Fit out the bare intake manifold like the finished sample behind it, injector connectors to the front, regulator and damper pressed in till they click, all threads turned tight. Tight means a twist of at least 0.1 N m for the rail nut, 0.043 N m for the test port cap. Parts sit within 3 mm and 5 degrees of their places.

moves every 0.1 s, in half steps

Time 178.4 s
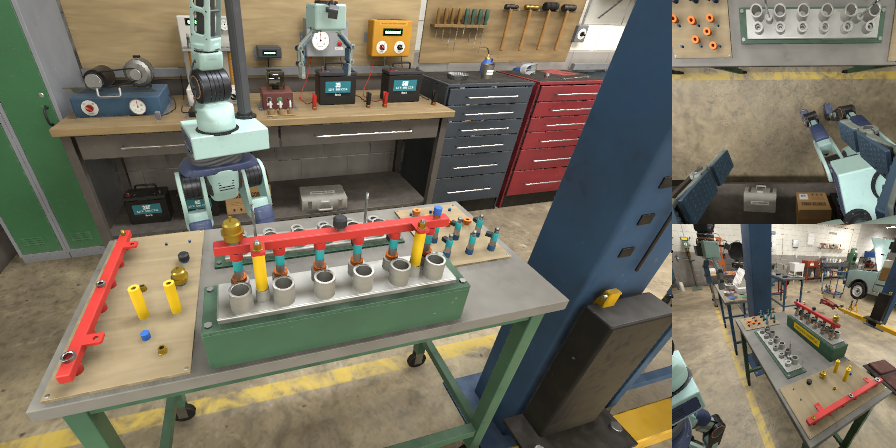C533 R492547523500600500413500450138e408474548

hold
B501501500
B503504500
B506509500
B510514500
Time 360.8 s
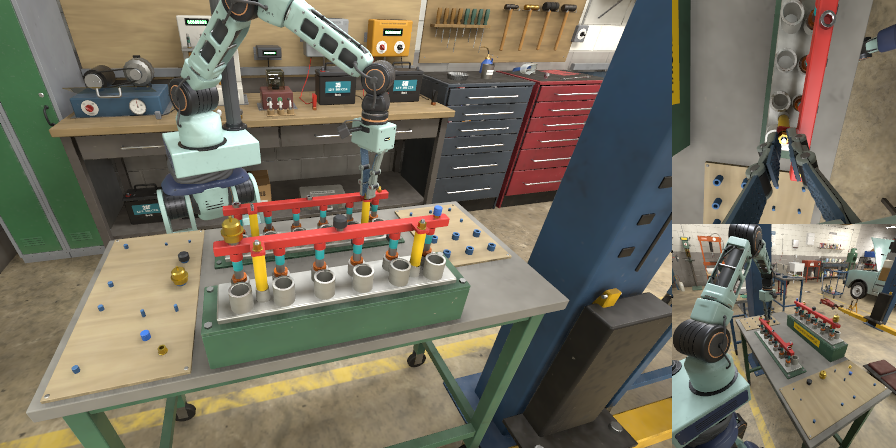C533 R523605455500600501447499585012e450500484

R499500497497560501500
hold
hold
R499500497498500499500
hold
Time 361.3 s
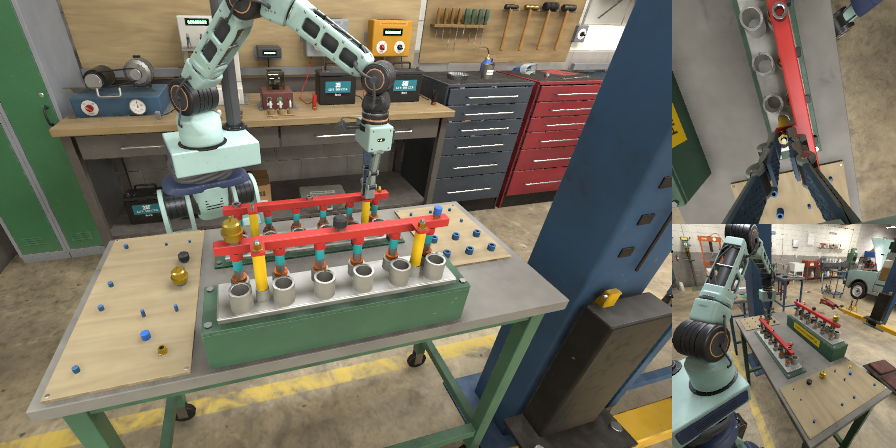C533 R523605455500600500471500596012e450500486

hold
R499500497500454500511
R499500497500410500500
R499500497500396500500
R501500503502392501500e487508469
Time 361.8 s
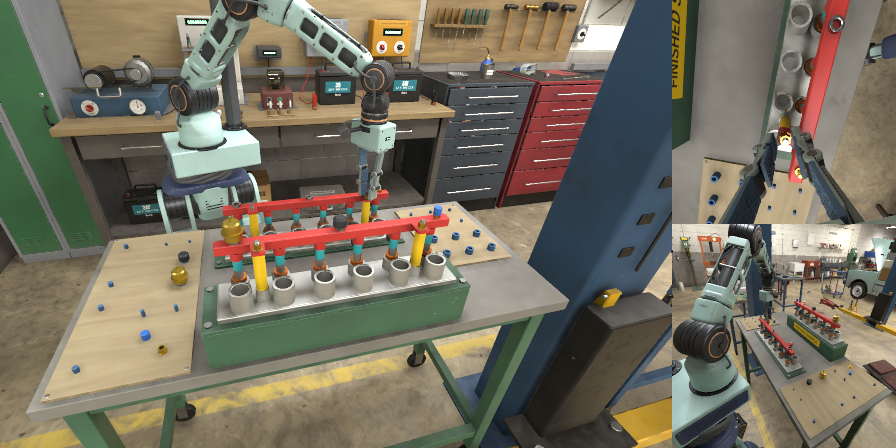C533 R523605454500600500426500568023e449500483

R501500503502394501500
R500500500500394500500
R500500500500394500500
R500500500502396501500
R500502500502396501500
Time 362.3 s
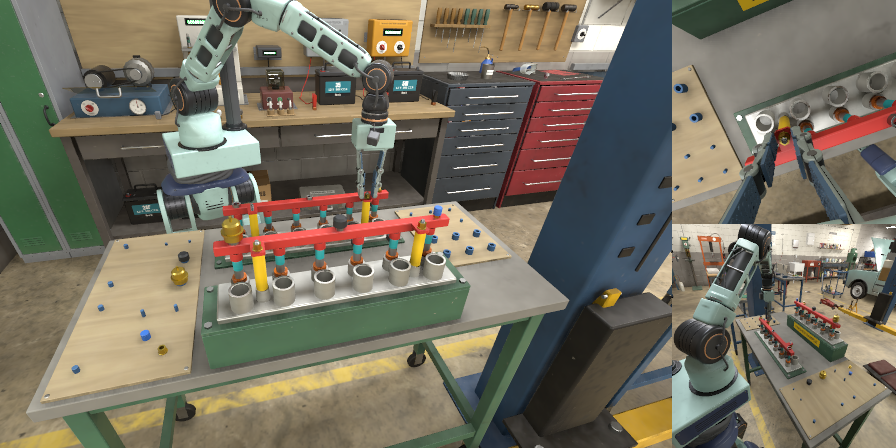C533 R523605455500600500403500474023e446502476

R500502500500394500500e489512469
R499500502500394500500
R500500500502396501500
R502500501502394501500
R500500500500396500500
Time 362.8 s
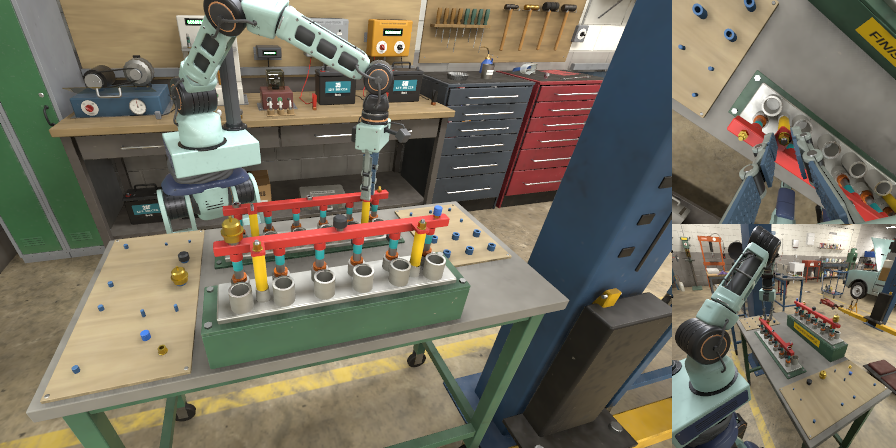C533 R523605455500600500471500404023e443505469

R500500500500394500500e490518472
R501500503502394501500
R500502500502396501500
R500500500500394500500
R500500500500392500500
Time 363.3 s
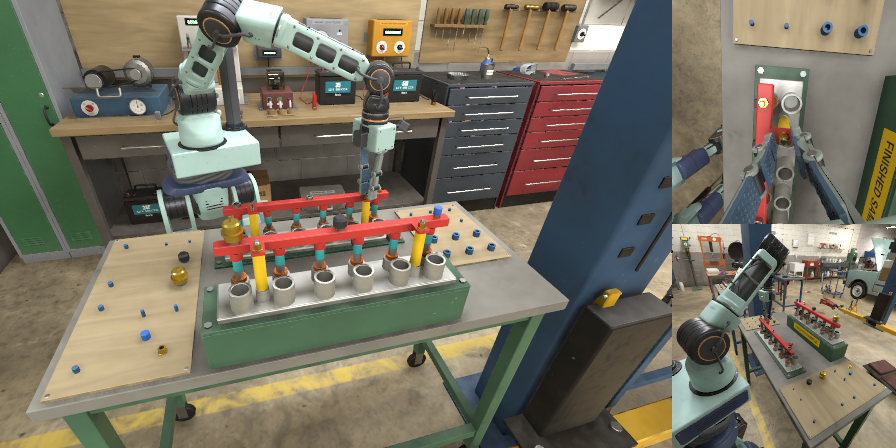C533 R523605455500600500565500424023e441510462

R500500500500394500500e492522473
R500502500500394500500
R500500500500396500500
R501500503502394501500
R500500500502394501500e497528477
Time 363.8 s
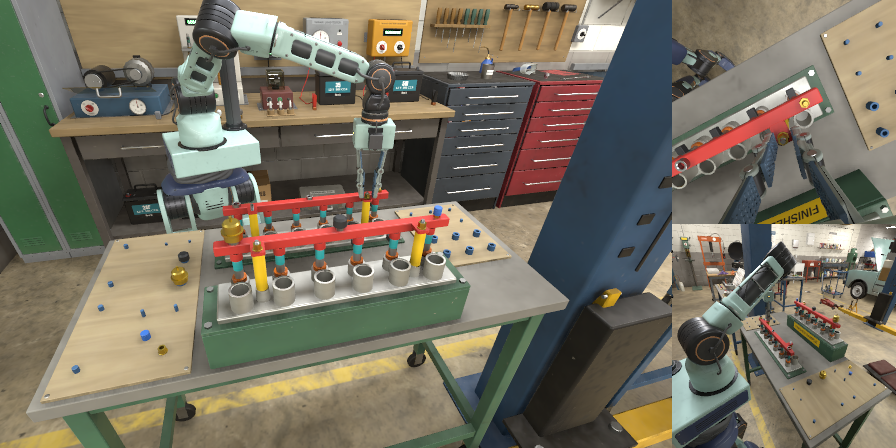C533 R523605455500600500600500504023e439516456

R501500498500394500500
R500500500500402500500
R501500503500438500500
hold
hold
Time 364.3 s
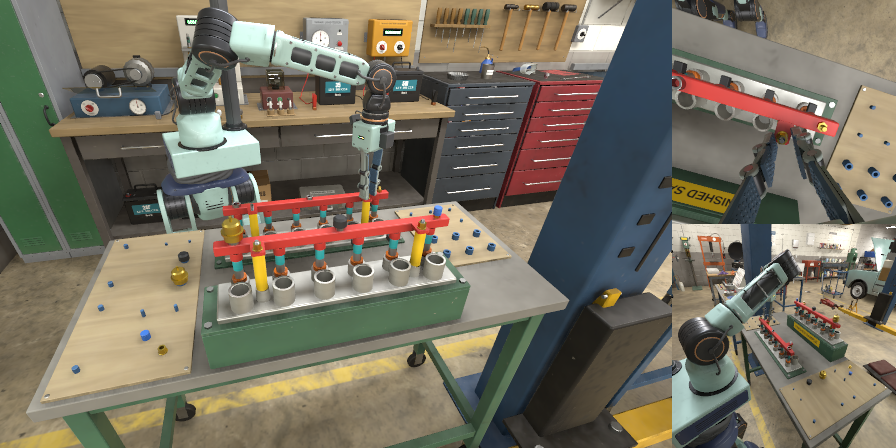C533 R523605455500600500568500573023e438520452

R500500500500500500484
hold
hold
hold
hold
